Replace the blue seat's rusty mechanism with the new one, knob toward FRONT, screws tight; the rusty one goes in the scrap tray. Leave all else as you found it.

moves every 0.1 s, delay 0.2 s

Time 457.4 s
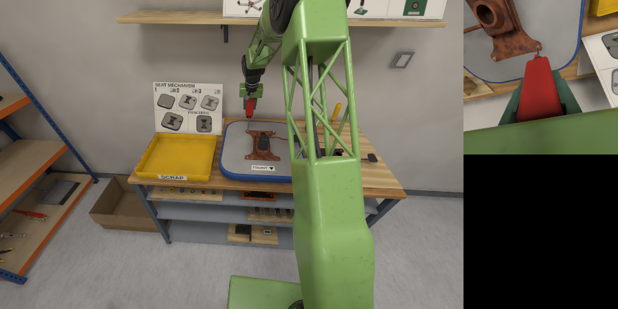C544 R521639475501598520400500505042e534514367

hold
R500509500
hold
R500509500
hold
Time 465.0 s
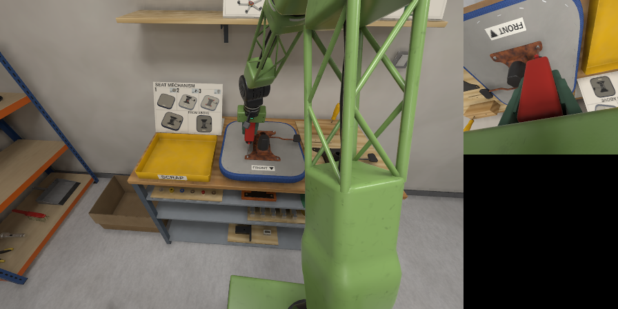C545 R517639421501598520400500504042e533490333

R509484496
R519485493
R533489487
R544495483
R551498490
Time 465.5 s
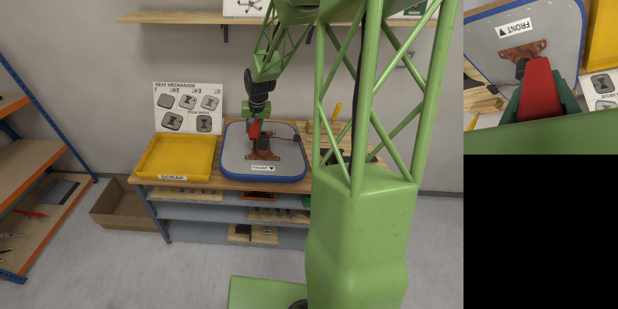C545 R523632419501598520400500504042e536487328

R552499499
R548500507
R541501510
R527504508
R513508504
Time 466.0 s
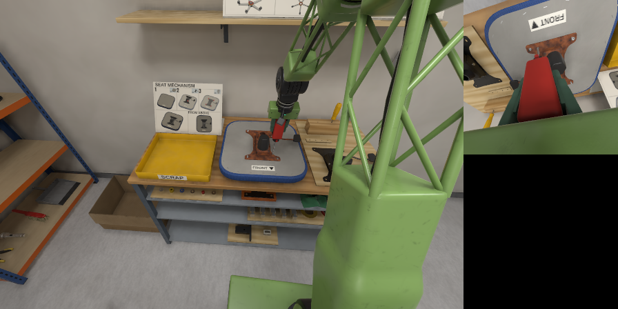C545 R549632417500598520400499504042e548485325

R504506501
hold
hold
hold
hold
R500503500
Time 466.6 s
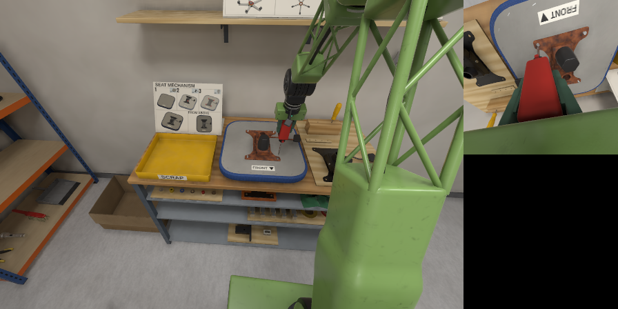C545 R555635419501598520400500504042e552487328

R499508500
R500510500
R500508499
R500507499
R500506500
R500506500
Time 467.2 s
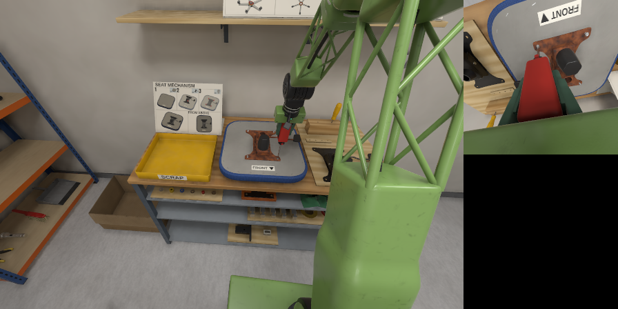C545 R555638418501598520400500504042e552488331

R500505500
R500507500
R500508500499500500500
hold
hold
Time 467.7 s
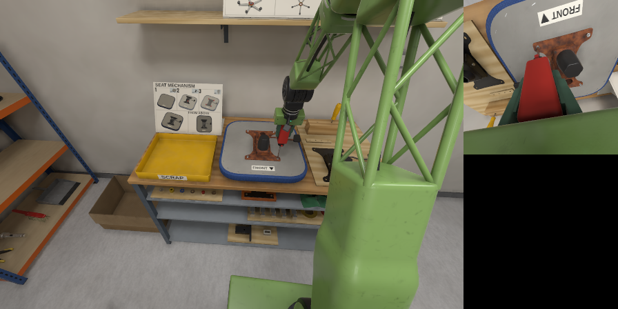C545 R555640419501598520400500505042e552489333

hold
hold
hold
R500508500
hold
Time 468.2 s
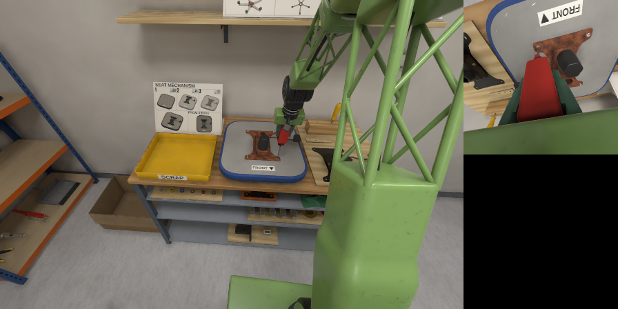C544 R555640419501598520400500505042e552489333

hold
hold
R500508500
hold
hold
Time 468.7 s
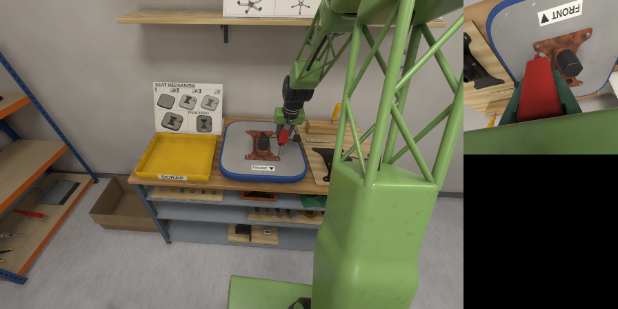C544 R555640419501598520400500505042e552489332

hold
R500508500
hold
hold
hold
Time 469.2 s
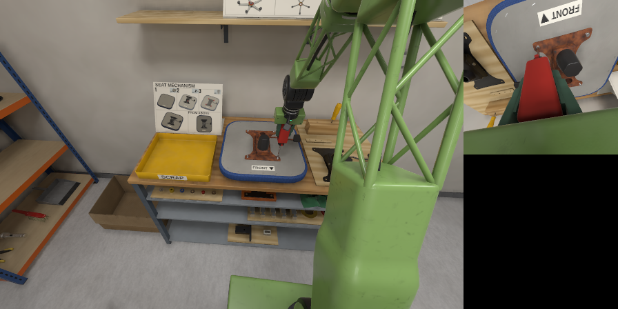C544 R555639419501598520400500505042e552489332

hold
R500509500
R500509500
hold
R500509500
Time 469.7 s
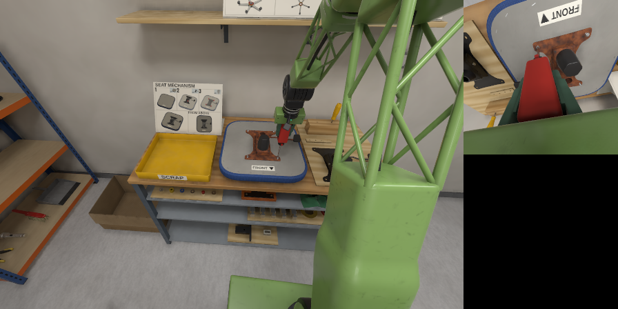C544 R555639419501598520400500505042e552489332

R500509500
hold
hold
hold
R500504500
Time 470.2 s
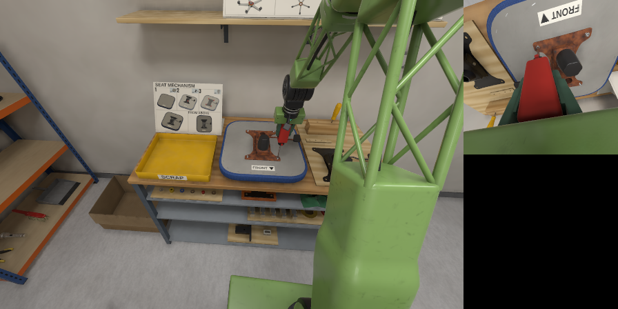C544 R555639419501598520400500505042e552489332

R500499500
R500493500
R501486501
R507484507
R514486514
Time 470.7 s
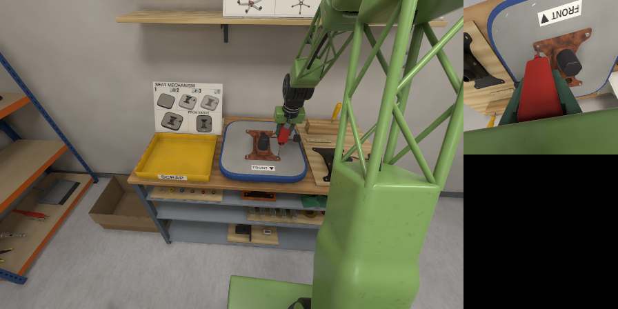C545 R555638418501598519400500504042e552488331

R524488524
R531488532
R535490536
R535490537
R536492537
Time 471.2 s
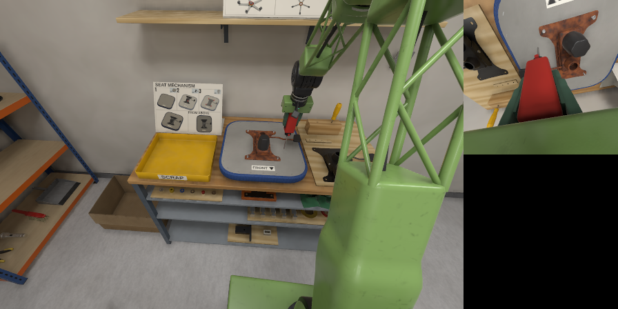C545 R564631428501598519400500505042e557489333

R536494537
R536498537
R536500537
R536502538
R536502537
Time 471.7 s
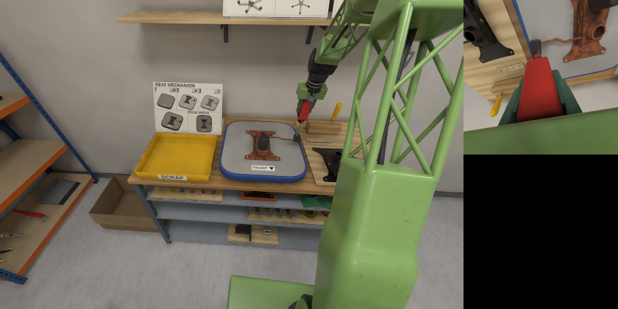C545 R584627449501598519400500504042e567497345

R536502537
R536503537
R536504537
R536504537
R536504537
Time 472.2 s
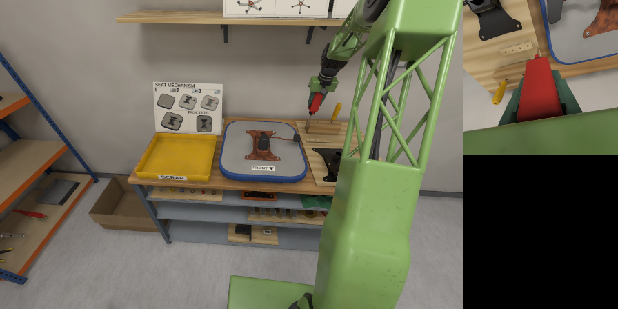C545 R603629469501598519400500504042e578510360

R536503537
R532503533
R526503528
R517504518
R509506509
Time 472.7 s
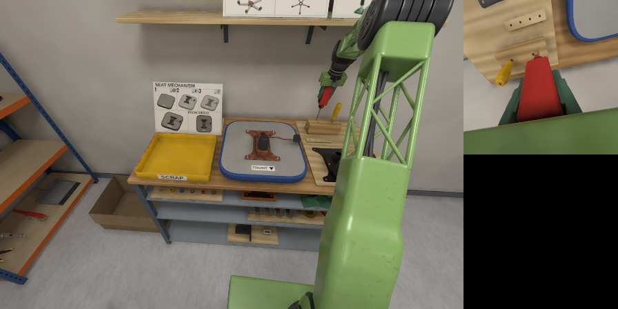C545 R622631489500598518400500504042e589526375

R503504503
hold
hold
hold
hold
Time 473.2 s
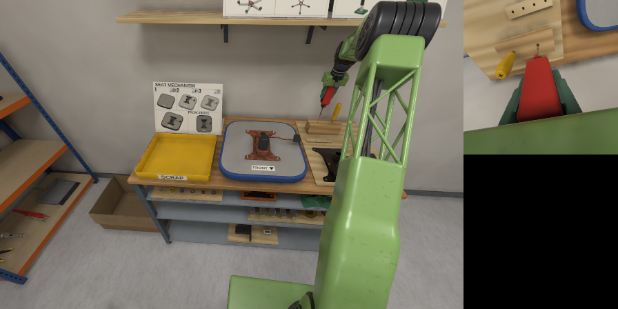C545 R628633494501598519400500505042e592532379

R499504499
R499509498
R500517499
R500522499
R500529499
R500532499
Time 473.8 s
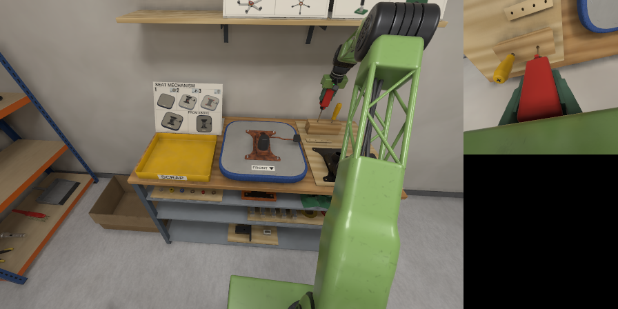C545 R627638494501598519400500504042e593533380

R500526500
R500516500
R500506499
hold
hold
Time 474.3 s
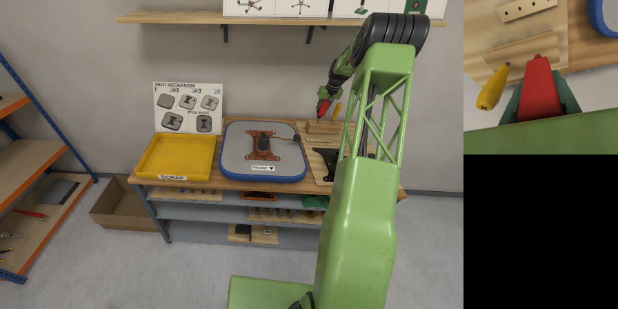C545 R627652494501598519400500504042e594538384

hold
R500500500500500500524
hold
hold
hold
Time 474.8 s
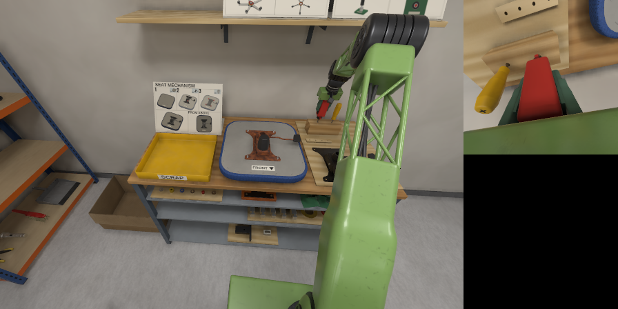C545 R627653494501598519400500504044e594538384

R499500499
R499500494
R499499486
R499498474
R496498467
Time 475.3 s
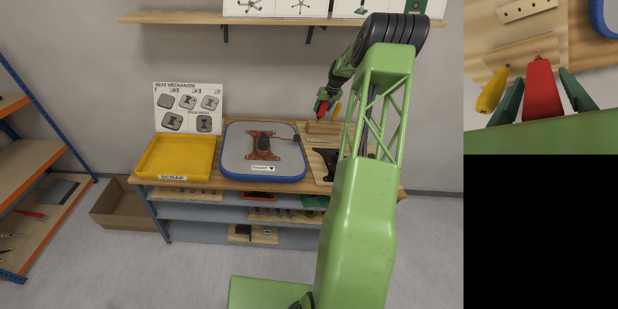C545 R627652493501598519400500504066e594538383

R484500472498501497500
R471504484496501494500
R460509499493501489500
R459513510491502485538
R465518525490502483500
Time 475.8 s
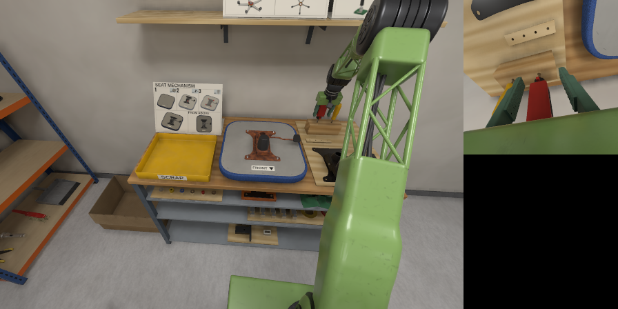C545 R620653480505598517400504505066e588528376

R475520536490502483500
R485521545492501486500
R494520546495501490500
R509516537497501494500
R521511526
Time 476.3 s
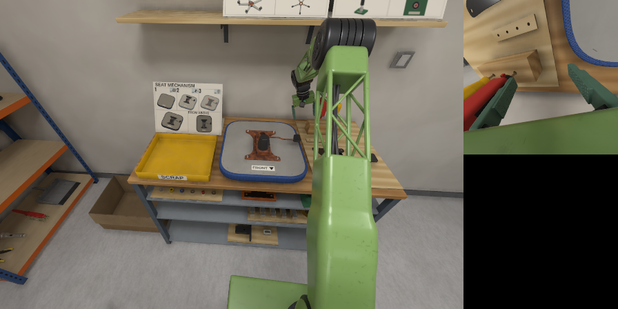C545 R604662494533595501406533505104e570545394

R527505511
R525502500
R515500492
R505499489
R499499489
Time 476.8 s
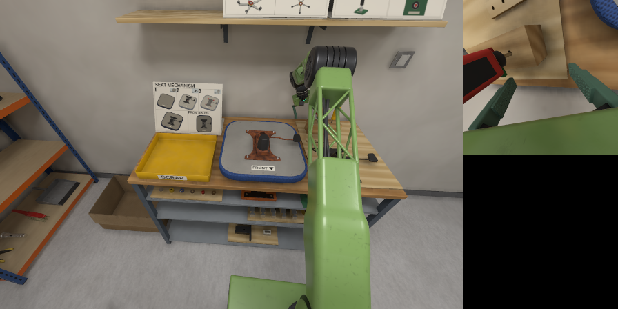C545 R614667505537593498407538505104e573560403

R499500492
R500501496
hold
hold
hold
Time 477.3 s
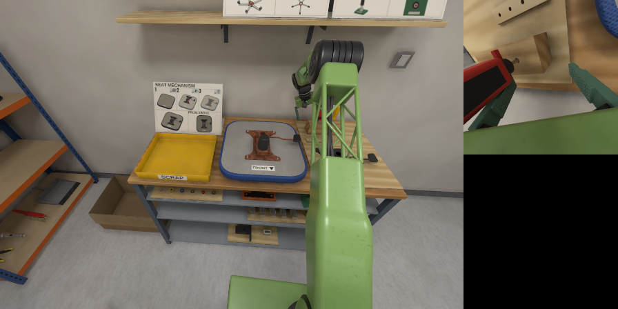C545 R615667501538593498407538505104e574555400

R500500504
R499500508
R494500511
R487498510
R476496505
